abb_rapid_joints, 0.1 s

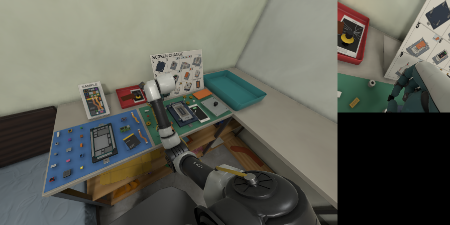R joints 41 4 103 -13 -101 19, 578 -301 73, 3 -2 -100, 89 -46 3, 1, tips 18 35 107, 19 56 108, 6 44 67, -10 41 59, -21 41 53. Torso joints 231. Base. Head -32 40. Camera 133 -46 522, 55 -40 -73, -52 -85 7
MoveAbsJ [41.4,4.1,103.4,-13.1,-100.8,19.4], vmax, fine, tool0;
g_MoveTo 0.5;
Set_thumb [17.7,34.7,106.6];
Set_index [19.0,56.2,108.1];
Set_middle [6.3,44.3,66.6];
Set_ring [-9.5,41.1,58.8];
Set_little [-21.5,40.8,53.2];
Set_torso [230.7];
Set_base [0.0,0.0,0.0];
Set_head [-31.6,40.0];

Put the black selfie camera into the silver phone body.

MoveAbsJ [37.8,15.7,110.8,1.9,-99.3,16.3], vmax, fine, tool0;
g_MoveTo 0.0;
Set_thumb [17.9,37.5,104.5];
Set_index [19.5,53.0,106.4];
Set_middle [6.3,44.3,66.5];
Set_ring [-9.6,41.2,58.7];
Set_little [-21.2,40.8,53.0];
Set_head [-31.4,40.0];
